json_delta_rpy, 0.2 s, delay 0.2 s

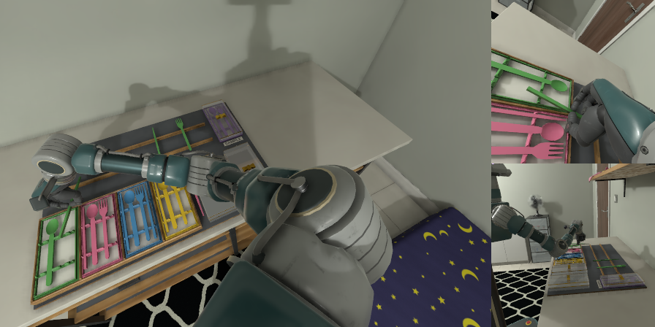R 637 29 66, -3 1 -100, 74 67 -2, 0, tips 18 37 106, 19 54 108, 7 44 64, -10 42 57, -22 41 52. Base. Head -56 55. Camera 95 -62 610, 32 -47 -82, -83 -56 0

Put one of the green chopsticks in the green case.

{"arm": {"position": {"x": -8.9, "y": 37.2, "z": -5.8}, "rotation": {"roll": -0.2, "pitch": 0.3, "yaw": 6.4}}}
